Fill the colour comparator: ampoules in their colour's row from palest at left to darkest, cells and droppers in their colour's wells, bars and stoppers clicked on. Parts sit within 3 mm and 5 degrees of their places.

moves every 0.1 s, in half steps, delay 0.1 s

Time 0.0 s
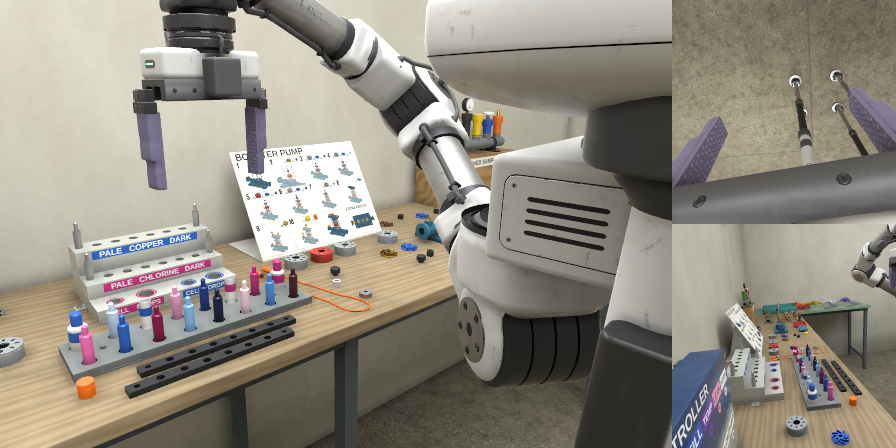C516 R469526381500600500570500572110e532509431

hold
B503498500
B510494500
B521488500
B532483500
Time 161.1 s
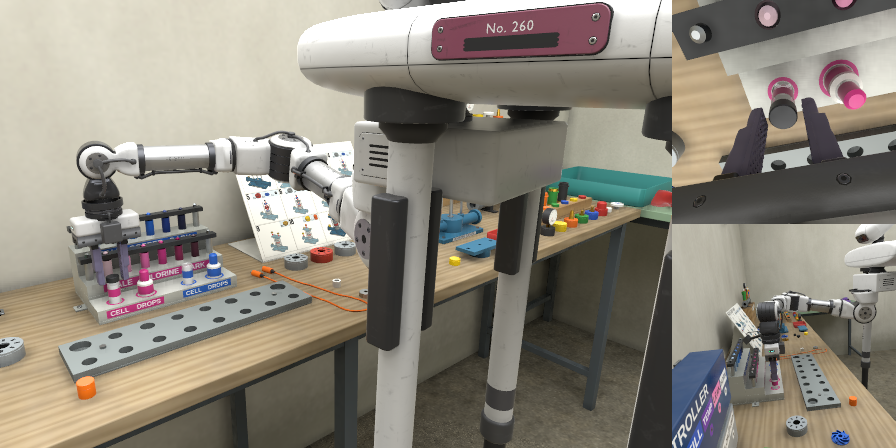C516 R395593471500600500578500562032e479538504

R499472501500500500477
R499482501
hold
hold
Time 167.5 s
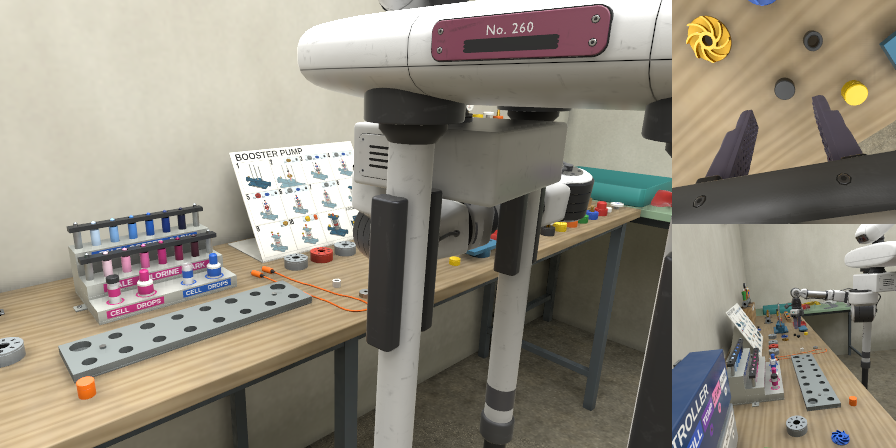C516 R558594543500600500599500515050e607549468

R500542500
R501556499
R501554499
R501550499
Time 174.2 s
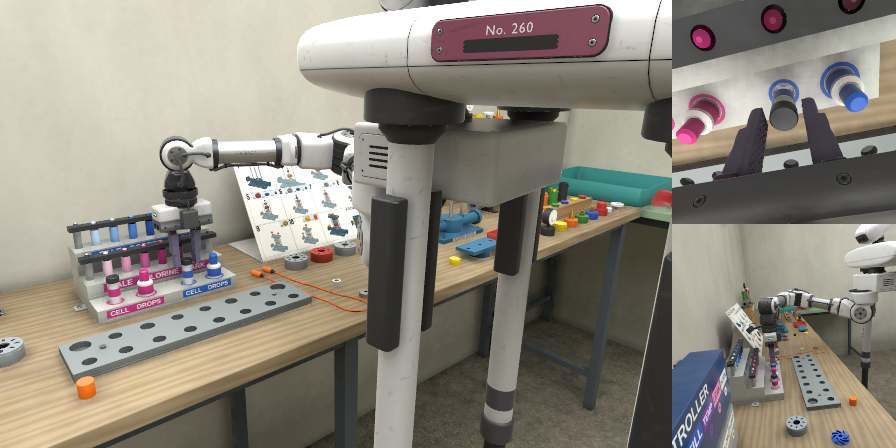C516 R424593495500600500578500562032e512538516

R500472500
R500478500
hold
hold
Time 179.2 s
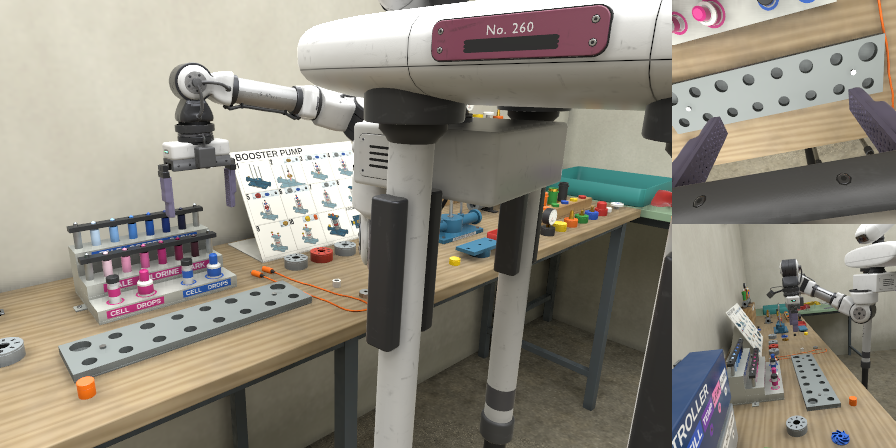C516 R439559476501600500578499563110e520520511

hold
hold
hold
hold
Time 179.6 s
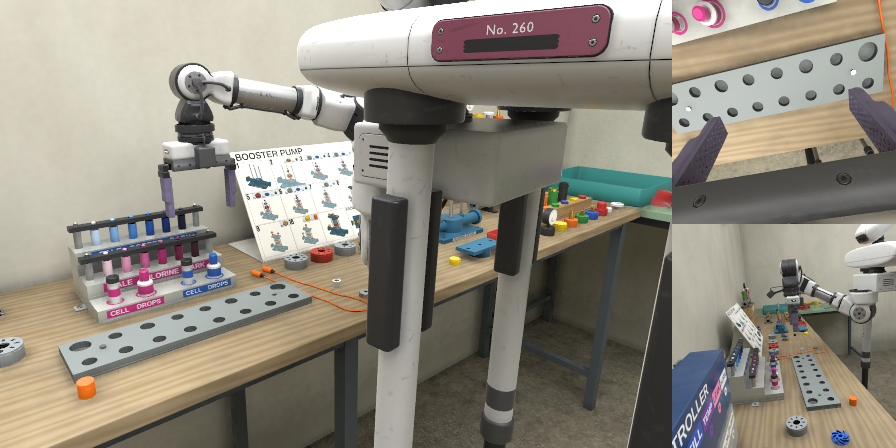C516 R439559476501600500578499563110e520520511

done
